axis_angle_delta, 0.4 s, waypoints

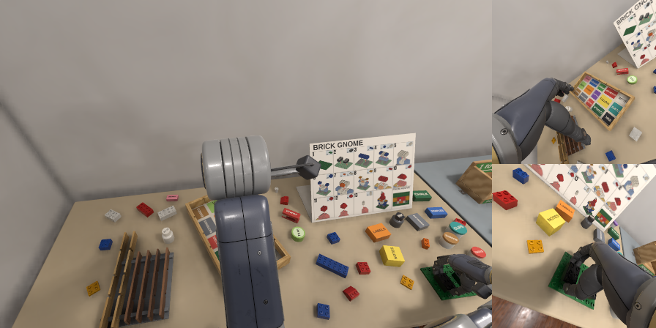R 336 -656 30, 0 1 -100, 100 -3 -1, 42, tips 15 17 124, 23 75 125, 6 75 125, -10 43 56, -22 42 51. L 425 -49 381, 0 0 -100, -100 0 0, 96, tips 15 12 123, 21 -106 124, 4 -106 125, -13 -107 122, -28 -104 102. Base. Camera 116 -16 761, 75 -12 -65, -15 -99 0

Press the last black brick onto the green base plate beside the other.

right position: -0.3 0.5 -1.7; rotation: 0.38 0.87 0.32 1.2; gripper: 2.6; thumb: 0.4 4.1 -1.5; index: -0.2 -2.1 -0.6; middle: 0.0 -2.0 -0.6; ring: 0.0 0.0 0.0; little: 0.0 0.0 0.0
left position: 0.0 0.0 0.0; rotation: -0.54 -0.84 0.09 0.1
base: 0.0 0.0 0.0
